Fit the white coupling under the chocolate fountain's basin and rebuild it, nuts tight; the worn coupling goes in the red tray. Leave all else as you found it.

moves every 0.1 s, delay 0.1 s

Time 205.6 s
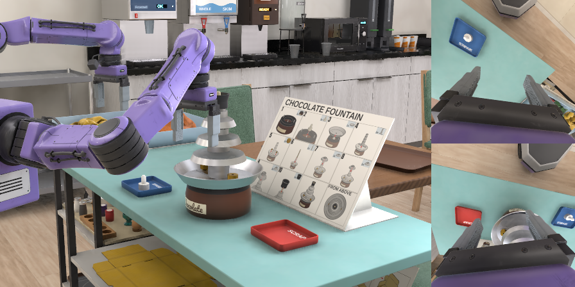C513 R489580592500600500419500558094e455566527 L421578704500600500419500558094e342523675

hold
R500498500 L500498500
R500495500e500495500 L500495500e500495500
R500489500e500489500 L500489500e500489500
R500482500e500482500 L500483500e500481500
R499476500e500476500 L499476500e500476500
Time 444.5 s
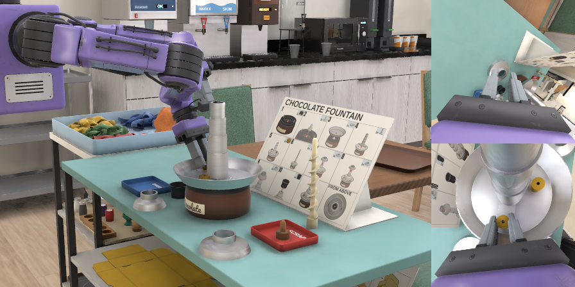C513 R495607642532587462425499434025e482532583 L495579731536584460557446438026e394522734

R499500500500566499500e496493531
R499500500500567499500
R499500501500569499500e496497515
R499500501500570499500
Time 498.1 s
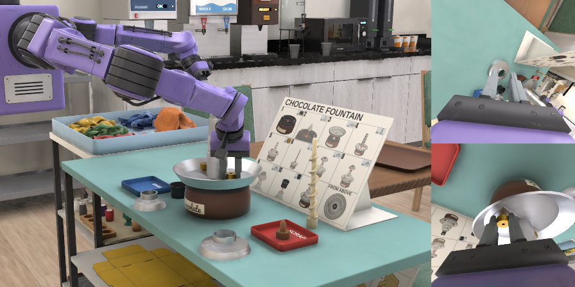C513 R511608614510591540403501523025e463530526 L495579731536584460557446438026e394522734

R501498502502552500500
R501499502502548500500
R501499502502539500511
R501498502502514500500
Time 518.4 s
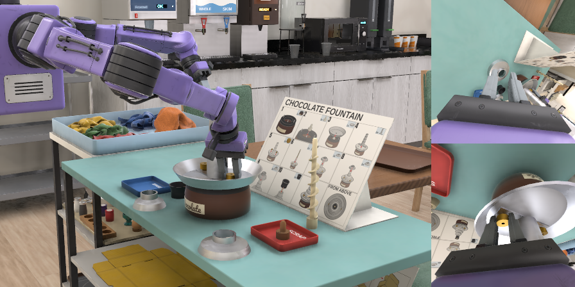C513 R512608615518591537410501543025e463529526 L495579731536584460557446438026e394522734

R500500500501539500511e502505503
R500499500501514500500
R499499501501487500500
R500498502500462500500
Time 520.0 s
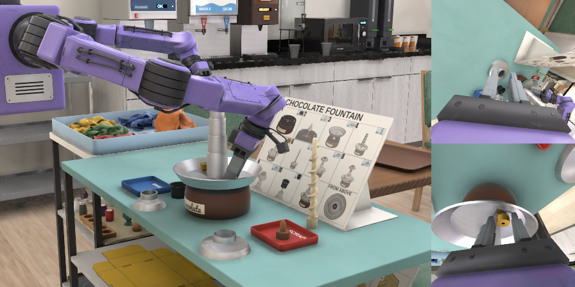C513 R510608614458591506488501401036e477539553 L495580731536584460557446438026e394522734

R500500500499496499500
R500500501499527499500e495499484
R500500502499551499500
R500499502500564500490
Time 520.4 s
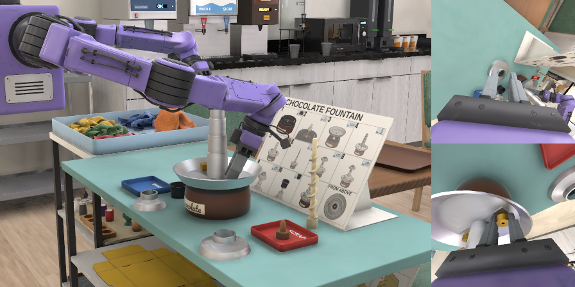C513 R510608614458591504492500400025e477539551 L495579731536584460557446438026e394522734

R501499502500571500500e480490451
R501499502500573500500
R501499502500573500500
R501499502500570501500
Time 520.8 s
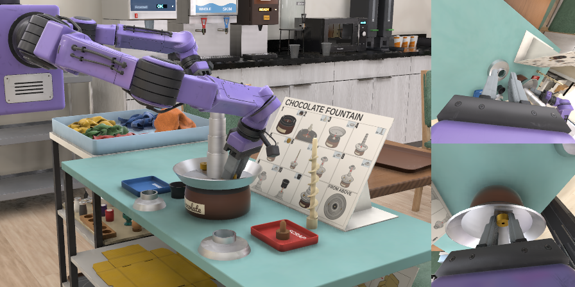C513 R511608615473591532424500435025e470535536 L495579731536584460557446438026e394522734

R501499502501566501500
R501499501501562501500
R501499501501559501500e486493482
R501499500501557500500
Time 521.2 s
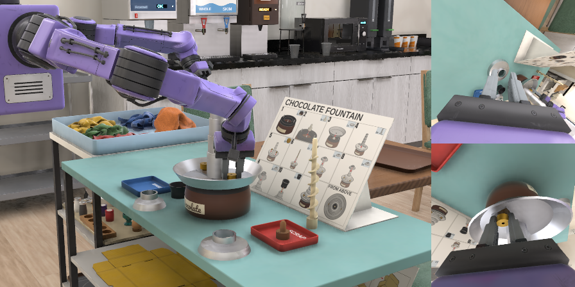C513 R511608615502591541400501504025e464530527 L494579731536584460557446438026e394522734

R501499500501556500500
R501500499501552500500
R500500499501547500511
R500500500501527500500
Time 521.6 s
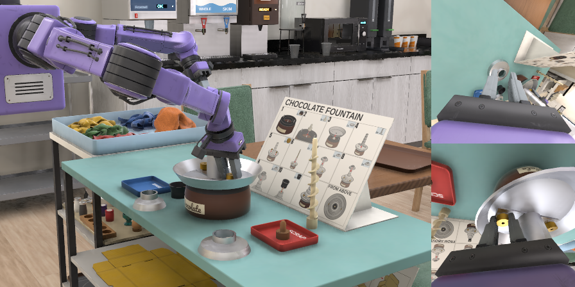C513 R512608615525591533420501561026e463530526 L495579731536584460557446438026e394522734

R500499501501501500500
R499499501500473500500
R498498502500453500500
R498498502500441500500
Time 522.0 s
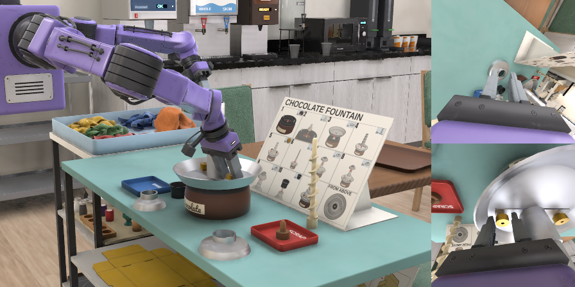C513 R511608615525591533420500561036e463530526 L495579731536584460557446438026e394522734

R498498502501434500500e506505508
R497500501501431500500
R497500500501428500500
R497500500501427500500e520518532
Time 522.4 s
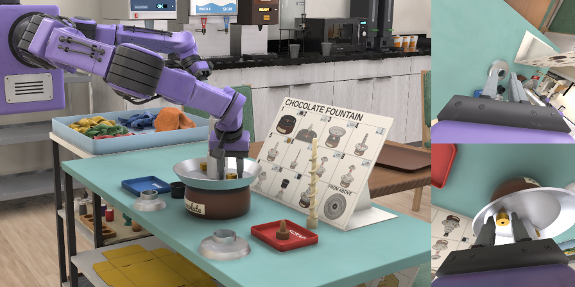C513 R511608615497591541400500493036e466532530 L495579731536584460557446438026e394522734

R498499499501426501500
R498500499501426501500
R499500499501427501500
R499500499500431500500e519513548
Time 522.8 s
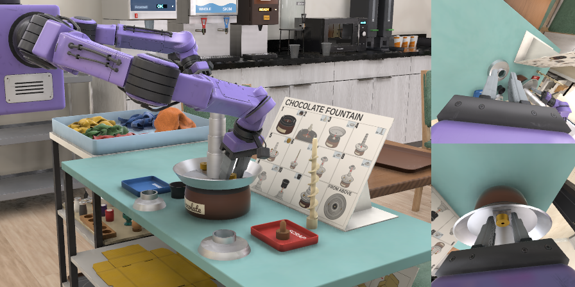C513 R510608615467591526437500422036e474537543 L495579731536584460557446438026e394522734

R500500498500441500500
R499500498499455499500
R500500498500473499500
hold
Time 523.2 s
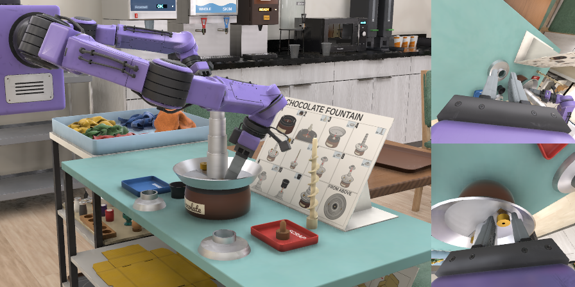C513 R510608614458591502496500400036e477539554 L495580731536584460557446438026e394522734

R500500499499496500500
hold
hold
R500500501500500500500
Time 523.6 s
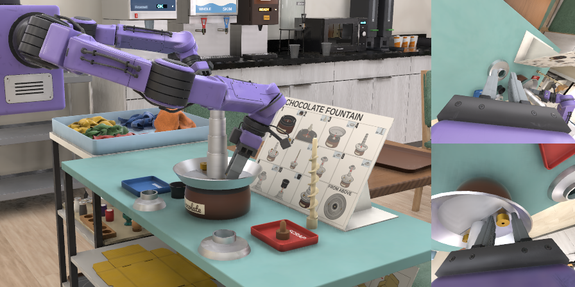C513 R510608614458591499503500400036e478539555 L495579731536584460557446438026e394522734

R500500500
hold
R500500500500501500481
R500500500500509500500
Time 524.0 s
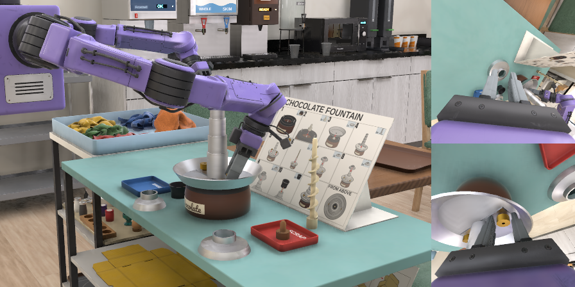C513 R510608614458591499503500400026e478539555 L495579731536584460557446438026e394522734

R500500501500522500500
R500500502500539500500
R500500502500553500500e487495464
R500500502500563500500
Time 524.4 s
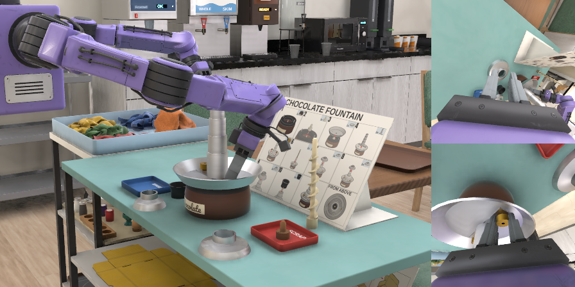C513 R510608614460591513468500405025e476538548 L495579731536584460557446438026e394522734

R500499502500567500500
R500499502500568500500
R500499502500568500500e477485459
R500499502501565501500
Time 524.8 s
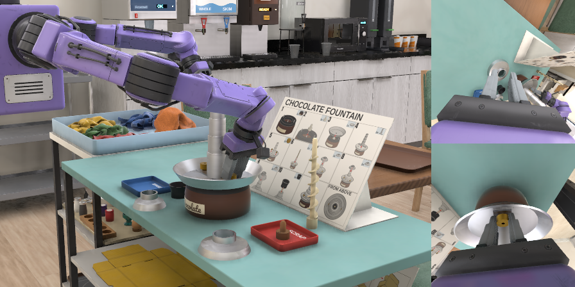C513 R511608615481591536412500453025e469534534 L495579731536584460557446438026e394522734

R500499502501561501500
R501499501501557501500
R501499501501554500500
R501499501501553500500
